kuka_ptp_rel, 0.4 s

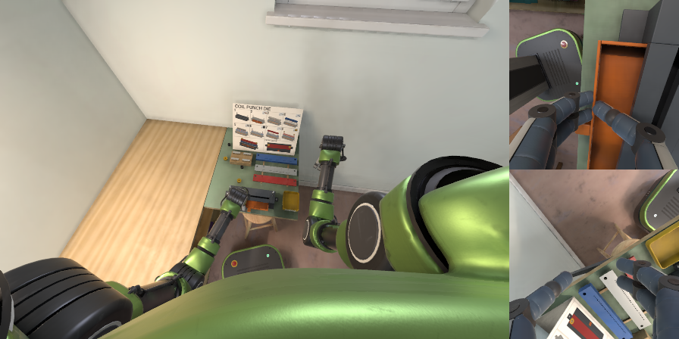R joints 27 6 104 -16 -72 -157, 494 -460 188, 0 0 -100, -64 77 0, 52, tips 0 -35 145, 12 34 147, -12 34 147. L joints -37 -3 88 -9 -54 -159, 397 -16 29, -15 1 -99, 93 -34 -14, 0, tips 0 7 144, 12 -7 147, -12 -7 146. Torso joints 762. Base. Head -12 60. Camera 98 -15 951, 49 -10 -87, -21 -98 0

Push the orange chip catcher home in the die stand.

R: GRIP(51.7)
L: PTP_REL {A1 0.03, A2 -0.44, A3 3.02, A4 0.28, A5 -2.53, A6 -0.50}
L: GRIP(2.9)
L: SET_thumb({thumb_x 0.0, thumb_y 22.2, thumb_z 10.4})
L: SET_index({index_x 0.0, index_y -22.7, index_z 9.5})
L: SET_middle({middle_x 0.0, middle_y -22.7, middle_z 10.0})
